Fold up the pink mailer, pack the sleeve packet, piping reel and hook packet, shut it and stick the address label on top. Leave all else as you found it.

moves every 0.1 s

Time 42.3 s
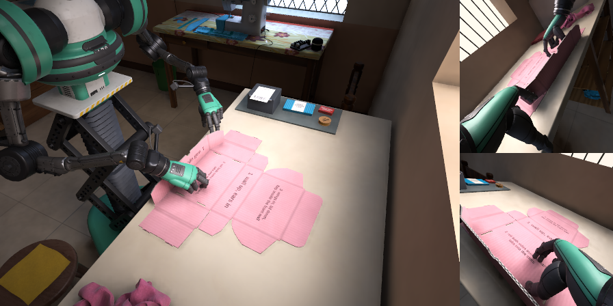C541 R471671406511594533598495482048t515516625i524579625m506579625r490540566l479539559e357636395 L481668473506598482452518586087t515504625i523402627m507402626r491460565l479461558e415626568

L502498488498483508500t501476502i500512501m499511499r500500497
Rt502485500 L501497489499483508500t501482500i500510500m499508499r500500497l501499497
L501497487500483507500t500495499i500504499m500502500
L500497484501483506500t499525497i500489498m500491500r499500504l500500504
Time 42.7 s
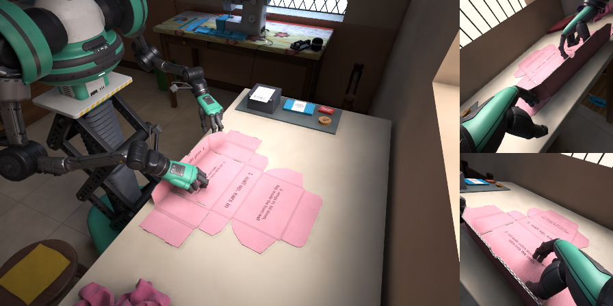C541 R471671406511594533598494482049t516515625i524579625m506579625r490540566l479539559e357637395 L481667468499598481431513571050t516480627i523415627m506414625r491460561l479460555e410633557

Rt501486500m500501502 L499497482503483505500t499522497i501490498m500491500
L498495481504483504500t500518497m500494499
Rt499489499 L498494481504483503500t500503498i501499499m500500499r500500501l500500501
Rt497491499 L498495480504483503500t500501500i500499500m500501500e497509465
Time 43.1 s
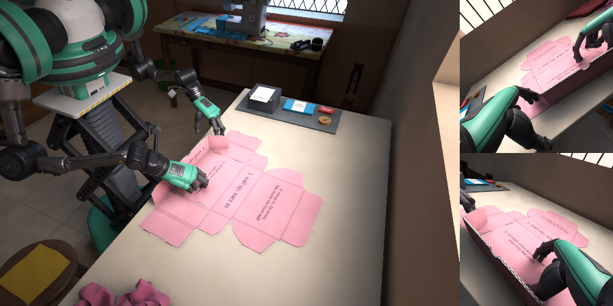C541 R470672406512594532598494482055t518509625i524579625m506579625r490540566l479539559e357637395 L480665461497599485414505551080t515503624i523408626m506406625r490460566l479461560e406639542

Rt496494499 L498496480504485503500t500488501i500504500m500507500r500500499l500500499e506506474
Rt496496500 L497496481504488502500t501477501i500510501m500512500r500500497l500500497e513504483
Rt495499500 L495497482t501472499i500513500m500514499l501500497e517502492
Rt495502500 L494499482502500500500t502470495i500516499m500516498r500500497e519500499
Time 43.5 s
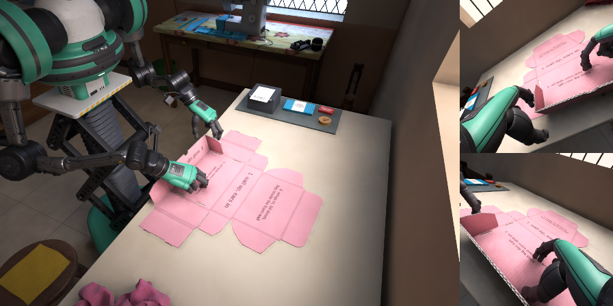C541 R470672406512594532598494482059t518505624i524579625m506580625r490540566l479539559e357637396 L478663453496599489406500535049t516481625i523418626m506418625r490460564l479461557e410641534

Rt494504500 L494500483502503500500t499507499i501500499m500500501r500500499e515499498
Rt494505500 L494500483502504500500t499511500i502501499m500500501r500500502l500500502e513499496
Rt494507500 L495501486502504500500t499517501i502494499m500494501r500500502e511500497
Rt493508500 L497501492501503500500t500504500i501500500m500501500r500500502e507500500
